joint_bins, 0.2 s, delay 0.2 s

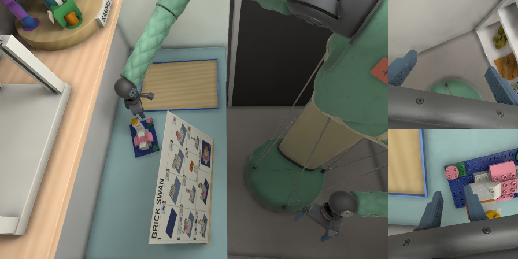R joints -42 66 18 101 66 -68 -142, 413 -753 116, 0 0 -100, 58 82 0, 34. L joints -17 36 -46 121 -16 -66 61, 362 143 -11, 50 0 -86, 0 -100 0, 110. Torso joints 916. Base. Camera 595 -147 1049, -26 -33 -91, -62 77 -11

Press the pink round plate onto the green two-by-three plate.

125 130 145 131 134 114 126 232 128 128 128 128 128 128 128 255 128 128 128 128
